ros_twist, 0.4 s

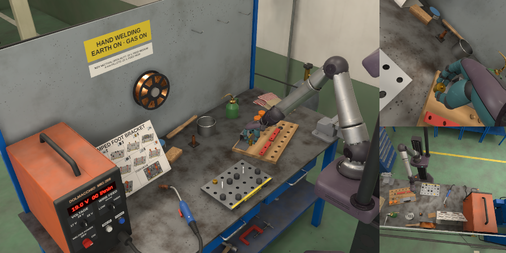R 576 56 119, 4 1 -100, 97 24 4, 15, tips 15 32 124, 24 62 125, 7 63 125, -10 43 55, -22 42 51. Base. Camera -437 1335 1332, 63 -54 -57, -67 -74 -5

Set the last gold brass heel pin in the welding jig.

twist: {linear: {x: -0.032, y: 0.222, z: -0.027}, angular: {x: -0.01, y: 0.01, z: 0.46}}
gripper: {position: 0.001}
thumb: {thumb_x: 0.000, thumb_y: 0.000, thumb_z: 0.000}
index: {index_x: 0.000, index_y: 0.000, index_z: 0.000}
middle: {middle_x: 0.000, middle_y: 0.000, middle_z: 0.000}
ring: {ring_x: 0.000, ring_y: 0.000, ring_z: 0.000}
little: {little_x: 0.000, little_y: 0.000, little_z: 0.000}
cmd_vel: {linear: {x: 0.000, y: 0.000}, angular: {z: 0.000}}
